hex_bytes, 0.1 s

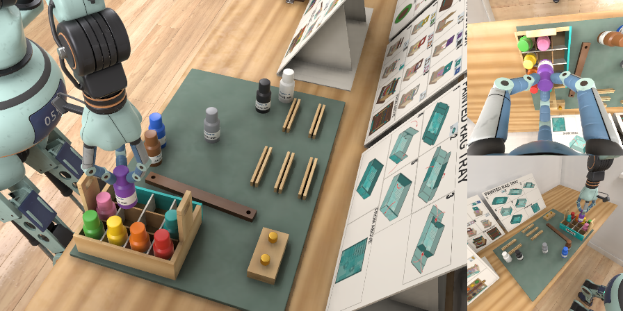R -174 642 585, 1 100 0, 80 0 60, 20, tips 0 -18 146, 16 9 146, -16 9 146. Base. Camera 821, 1 72 70, 100 -2 0

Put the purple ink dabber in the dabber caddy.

80C7F786A800800800F66800800800800800800800800800800800800
